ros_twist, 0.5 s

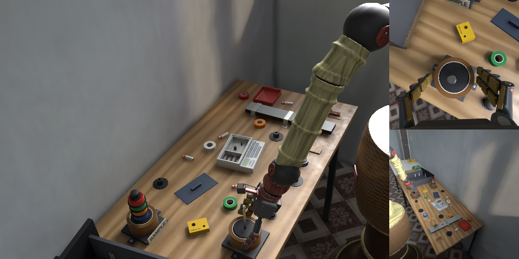R 568 255 56, 41 2 -91, 6 -100 0, 117. Base. Camera 489 1043 1082, 19 -77 -61, -98 -15 -11

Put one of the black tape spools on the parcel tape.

twist: {linear: {x: -0.006, y: 0.000, z: 0.170}, angular: {x: -0.01, y: 0.02, z: 0.00}}
gripper: {position: 0.117}
cmd_vel: {linear: {x: 0.000, y: 0.000}, angular: {z: 0.000}}
